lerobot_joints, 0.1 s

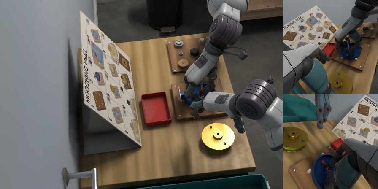R joints 132 1 -91 99 66 -65 59, 606 362 36, -4 3 -100, 68 74 0, 7, tips 26 37 134, 27 73 135, 9 56 79. L joints 1 71 64 124 94 -83 8, 511 511 114, -3 -12 -99, -97 24 0, 119, tips 21 14 152, 30 -129 154, 6 -130 154. Torso joints 272. Camera 399 1415 1311, 24 -60 -76, -95 -30 -6
{"right_j1.pos": 132.0, "right_j2.pos": 1.2, "right_j3.pos": -90.7, "right_j4.pos": 99.4, "right_j5.pos": 66.1, "right_j6.pos": -64.6, "right_j7.pos": 58.7, "right_grip.pos": 6, "right_thumb_x.pos": 25.6, "right_thumb_y.pos": 36.8, "right_thumb_z.pos": 133.9, "right_index_x.pos": 27.1, "right_index_y.pos": 72.6, "right_index_z.pos": 135.4, "right_middle_x.pos": 8.5, "right_middle_y.pos": 55.9, "right_middle_z.pos": 78.7, "left_j1.pos": 0.8, "left_j2.pos": 70.7, "left_j3.pos": 64.0, "left_j4.pos": 123.8, "left_j5.pos": 93.6, "left_j6.pos": -83.1, "left_j7.pos": 7.9, "left_grip.pos": 100, "left_thumb_x.pos": 21.3, "left_thumb_y.pos": 14.2, "left_thumb_z.pos": 151.6, "left_index_x.pos": 29.7, "left_index_y.pos": -129.3, "left_index_z.pos": 153.7, "left_middle_x.pos": 6.0, "left_middle_y.pos": -130.2, "left_middle_z.pos": 154.1, "t1.pos": 272.1}

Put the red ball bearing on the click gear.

{"right_j1.pos": 132.1, "right_j2.pos": 1.2, "right_j3.pos": -90.7, "right_j4.pos": 99.4, "right_j5.pos": 66.1, "right_j6.pos": -64.6, "right_j7.pos": 58.7, "right_grip.pos": 0, "right_thumb_x.pos": 26.2, "right_thumb_y.pos": 44.3, "right_thumb_z.pos": 130.7, "right_index_x.pos": 28.5, "right_index_y.pos": 65.0, "right_index_z.pos": 131.1, "right_middle_x.pos": 8.5, "right_middle_y.pos": 56.0, "right_middle_z.pos": 78.7, "left_j1.pos": 0.8, "left_j2.pos": 70.7, "left_j3.pos": 64.0, "left_j4.pos": 123.8, "left_j5.pos": 93.6, "left_j6.pos": -83.2, "left_j7.pos": 7.9, "left_grip.pos": 100, "left_thumb_x.pos": 21.4, "left_thumb_y.pos": 14.3, "left_thumb_z.pos": 151.6, "left_index_x.pos": 29.7, "left_index_y.pos": -129.6, "left_index_z.pos": 153.7, "left_middle_x.pos": 6.0, "left_middle_y.pos": -130.4, "left_middle_z.pos": 154.1, "t1.pos": 272.1}
